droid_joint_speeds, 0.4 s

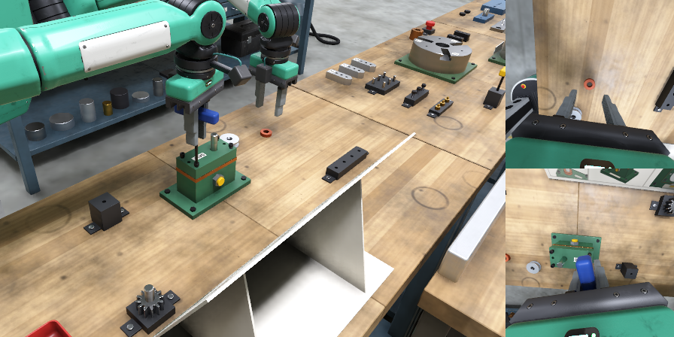R joints 105 2 -92 72 -76 93 -112, 607 96 164, 0 0 -100, 3 -100 0, 17. L joints 117 59 -120 93 103 -82 -74, 605 419 81, 0 0 -100, 97 -24 0, 50. Torso joints 535. Camera 985 -468 580, -34 74 -58, 88 46 7

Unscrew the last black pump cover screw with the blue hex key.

[-0.04, -0.01, 0.09, -0.03, -0.05, 0.08, -1.14, 1.00, 0.00, 0.00, 0.00, 0.00, 0.00, 0.00, 0.00, 0.55, 0.000]
